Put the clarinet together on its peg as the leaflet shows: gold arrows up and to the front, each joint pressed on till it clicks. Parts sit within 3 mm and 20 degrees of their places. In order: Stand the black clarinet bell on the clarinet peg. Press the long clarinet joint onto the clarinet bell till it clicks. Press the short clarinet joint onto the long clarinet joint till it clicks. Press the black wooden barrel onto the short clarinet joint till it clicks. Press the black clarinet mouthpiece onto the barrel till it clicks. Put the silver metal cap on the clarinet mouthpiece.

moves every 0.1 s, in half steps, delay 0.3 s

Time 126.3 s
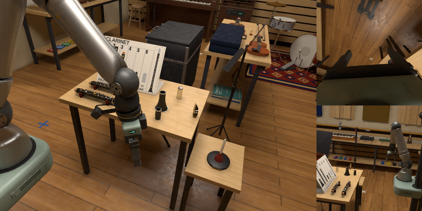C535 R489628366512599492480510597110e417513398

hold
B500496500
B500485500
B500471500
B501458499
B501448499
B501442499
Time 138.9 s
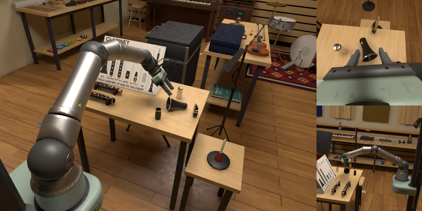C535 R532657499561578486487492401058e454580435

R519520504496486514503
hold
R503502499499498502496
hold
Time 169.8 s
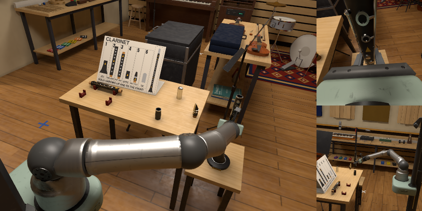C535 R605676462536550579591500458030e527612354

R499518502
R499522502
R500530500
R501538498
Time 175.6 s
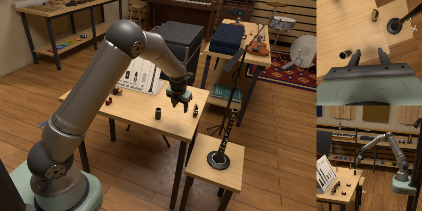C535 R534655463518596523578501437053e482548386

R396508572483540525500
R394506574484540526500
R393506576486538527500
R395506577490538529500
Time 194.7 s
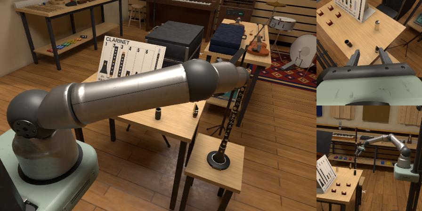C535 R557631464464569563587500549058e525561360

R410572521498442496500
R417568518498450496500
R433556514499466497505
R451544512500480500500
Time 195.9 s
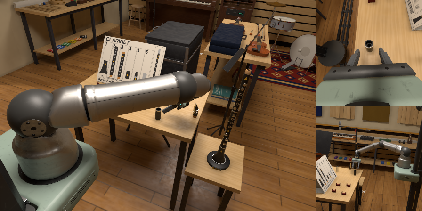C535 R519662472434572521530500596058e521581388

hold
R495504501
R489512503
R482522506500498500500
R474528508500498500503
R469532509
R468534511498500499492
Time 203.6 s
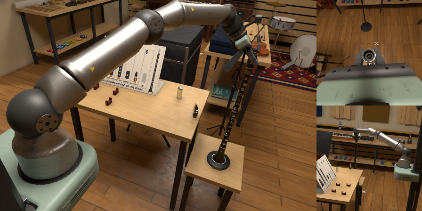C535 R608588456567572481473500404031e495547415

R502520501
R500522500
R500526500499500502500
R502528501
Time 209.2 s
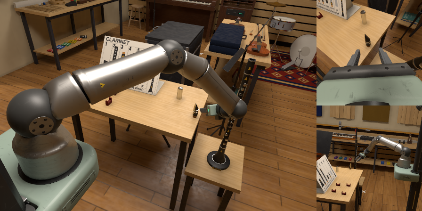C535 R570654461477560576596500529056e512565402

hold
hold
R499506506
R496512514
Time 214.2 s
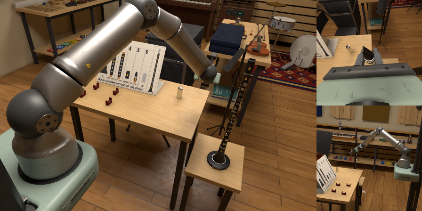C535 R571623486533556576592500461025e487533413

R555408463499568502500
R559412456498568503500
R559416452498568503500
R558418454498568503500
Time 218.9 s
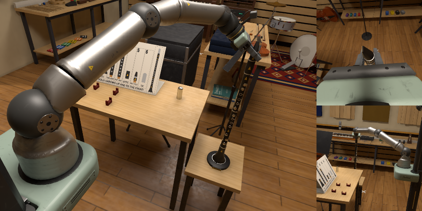C535 R609582456576561478472500404025e491543416

R497500501
R497506501
hold
R498502499500500500522
hold
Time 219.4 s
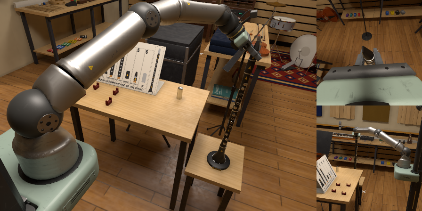C535 R609582456576561478472500404025e491542416

hold
hold
hold
R492498502
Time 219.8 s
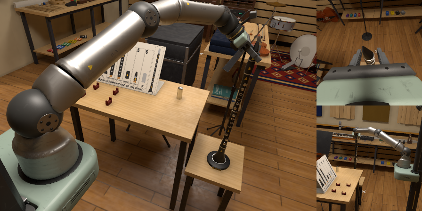C535 R609583456577560478472500404047e491542416

R481494507
R464492513500496500500
R451498519500492500500
R443516533500482500500
R442542546499470502505
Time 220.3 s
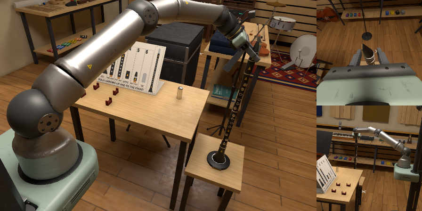C535 R606582457577560478472500404047e487538417

R448570555500458500500
R451590562500448500500
R451602566500444500500
R449602565502444501500
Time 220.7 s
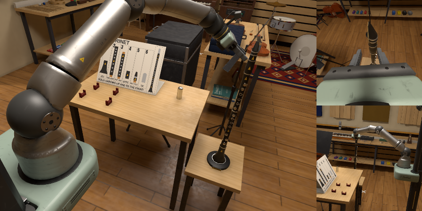C535 R594588465579560492490500401052e476529418

R449602565500442500500
R449602565500442500500
R446602566500442500500
R444600562500444500505e498562538
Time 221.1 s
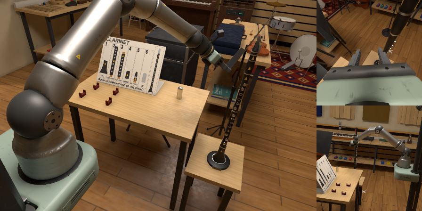C535 R584607478577560521526500403052e472530421

R436594559502448501500e494564536
R426584556502452501500
R412574552501460498500
R403564549501466498500
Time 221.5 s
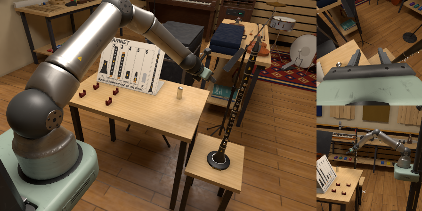C535 R571632493558561554568500427057e470545431

R404558547503470499500e465538528
R415552544503476499505e468538525
R437546542502482501500e480536518
R462536536502488501497e493534512
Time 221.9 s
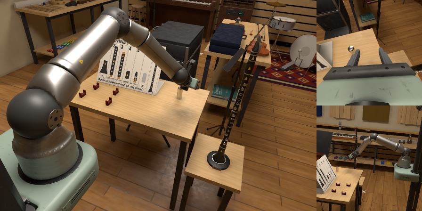C535 R553646503542560568585500447057e466552436

R487526525500494500500
R497514517
R502504508
R502502501
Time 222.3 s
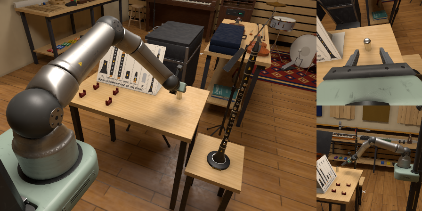C535 R540656512532559574592501460059e461560440

hold
hold
hold
hold
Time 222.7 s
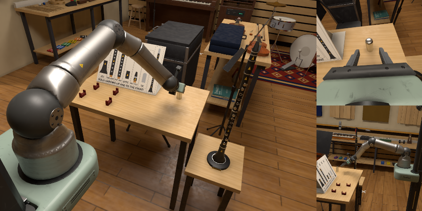C535 R539658515531559574592501461059e462562441

R503504507
R505512515
R512522526
R517530538501498498503
R520536545
R520538547500500500495
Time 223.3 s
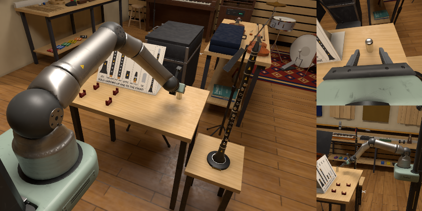C535 R540660517531559574592501461059e463564441

R519536546
R518532539
R513524529
R508516521501500498497
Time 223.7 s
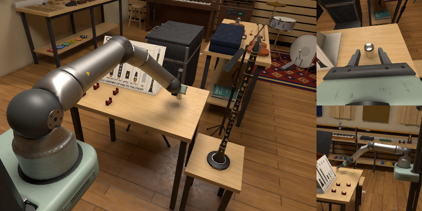C535 R545668527531559575592500461054e469575440

R506510513
R502504508
hold
R502500501
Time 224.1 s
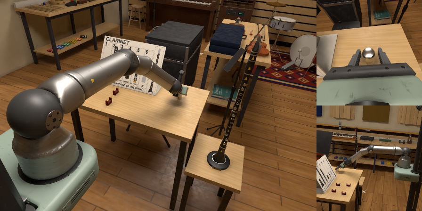C535 R547673533532558575592500461051e475586438

R502500501500500500460
R500500500500500500460
R500500500500500500490
R500500500500500500490
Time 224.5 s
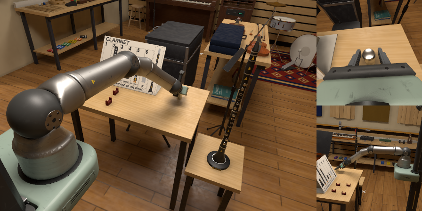C535 R548673533532558575592500461032e476588437

R501500498500500500490
R500496500
R500492500
R500486500
R500476500
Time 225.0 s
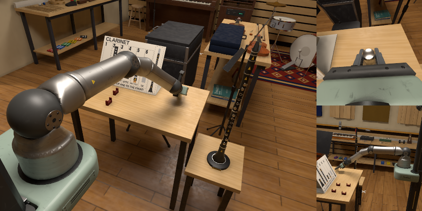C535 R548673533532558575592500461032e476588437

R498462499
R498452499e484458507
R499450502
R499456502
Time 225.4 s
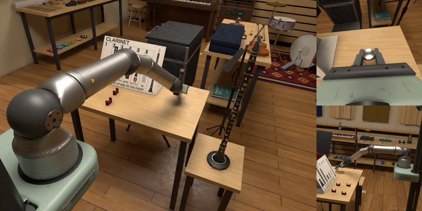C535 R548669533532558575592500461032e475582438

R501466498
R500480500
hold
R500498500
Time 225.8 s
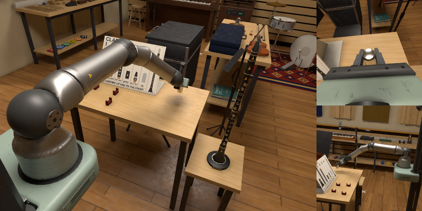C535 R547660533532558575592500461032e473576438

hold
hold
R506490494500502500500
R513474487
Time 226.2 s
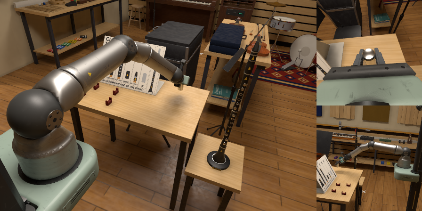C535 R547657533532558575592500461032e472574438

R524452475500506500500
R536434463500510500500
R545414452500510500500
R549404446499512502500e502420478
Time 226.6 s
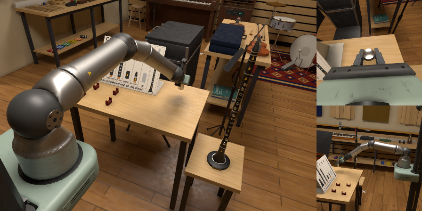C535 R549653531533558574592500460032e473568437

R550400444499514502500
R551400447498512499500
R552400445500512500500
R553400443500514500500
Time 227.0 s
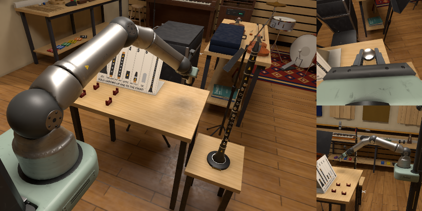C535 R558637522538558572588500453032e473556434

R552400445500514500500e496448472
R552400445500512500500
R550402444500512500500
R551402439500512500500
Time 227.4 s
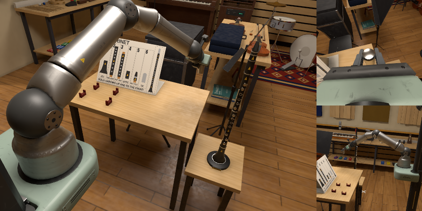C535 R569614510545558568583500445032e474540427

R552404438500510500500
R551406435500508500500
R551408435500508500500
R551406435500508500500
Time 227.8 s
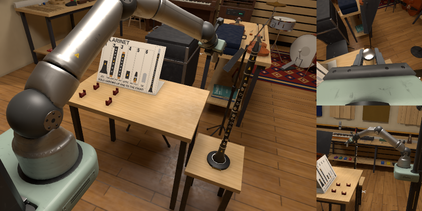C535 R582590495552558563577500436032e474529419

R550406432498508499500
R550412432498508499500
R548424436500508500500
R545442441500506500500
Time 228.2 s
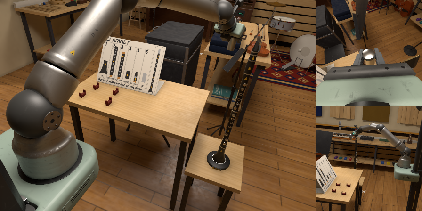C535 R592572483555558560574500432032e476525415

R539468451500504500500
R533492461
R522506476
R511508486
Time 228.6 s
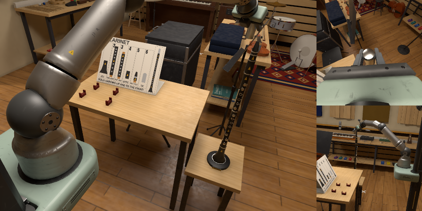C535 R602555468558559556570500428032e481524409

R503506495
hold
hold
hold
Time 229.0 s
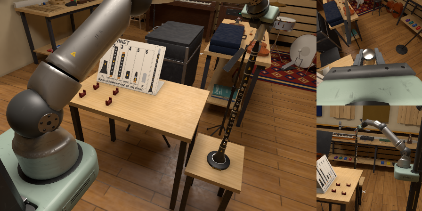C535 R607555462558559556569500428032e485525407

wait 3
R500502500
R501502498
R501504498500502500500
R501506498
R500512500
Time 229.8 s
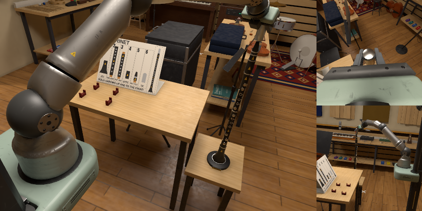C535 R607555462559559556569500428032e485525407

R500518500503500499500
R500528500
R500534500500500500500
R500542500
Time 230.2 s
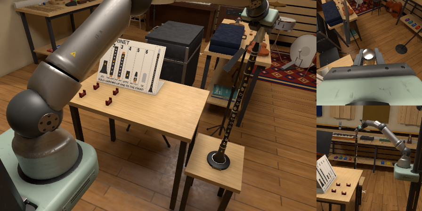C535 R608557462559559555568500427032e485525407

R500546500
R500544500
R499540502
R500534500
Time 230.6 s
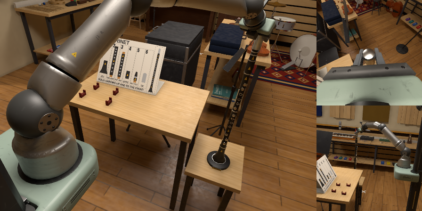C535 R608565462559558556568500427032e485525408

R500530500
R500526500
R500522500
R502524501
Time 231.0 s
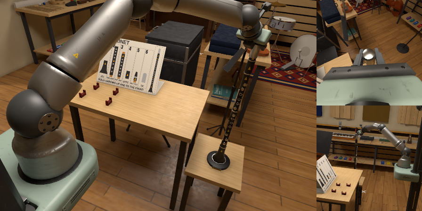C535 R608574462559558556569500427032e485527409

R503528502
R503524502
R502518501
hold
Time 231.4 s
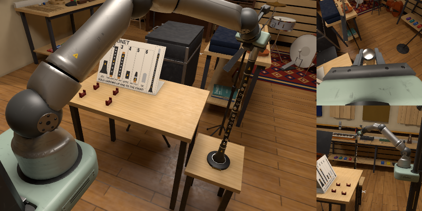C535 R607575462560557556569500427032e486527409

hold
R502512501
R502508501
R500504500
R500500500
hold
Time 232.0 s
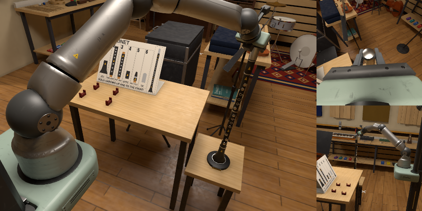C535 R608575462560558556569500427032e486527409

hold
hold
hold
R500502500500500500522
